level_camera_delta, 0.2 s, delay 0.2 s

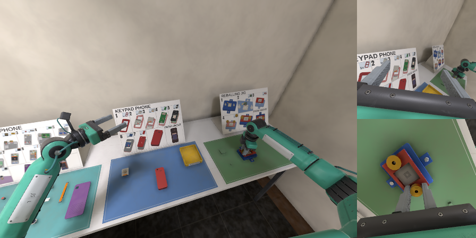R 408 661 502, 0 100 0, -15 0 -99, 24. L -270 357 430, 63 7 77, 78 -14 -62, 110. Base. Camera 1524, 0 63 78, 100 0 0

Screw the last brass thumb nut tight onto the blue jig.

R500500498500596500492 L500500500500500500500 B500500500
